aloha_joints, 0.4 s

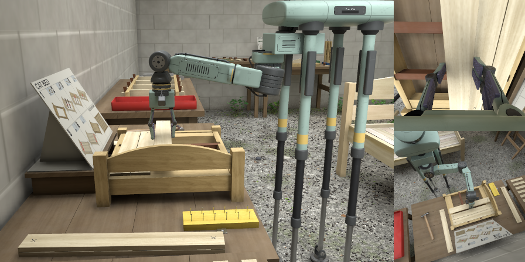R joints -81 93 80 92 -94 -100 79, 669 319 140, 0 0 -100, 100 1 0, 56. Torso joints 595. Base. Camera 647 1587 489, -7 -96 -26, -100 8 -1
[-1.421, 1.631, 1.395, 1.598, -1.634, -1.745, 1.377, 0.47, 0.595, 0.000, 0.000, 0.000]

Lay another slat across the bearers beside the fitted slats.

[-1.486, 1.578, 1.396, 1.673, -1.560, -1.655, 1.383, 0.37, 0.595, 0.000, 0.000, 0.000]
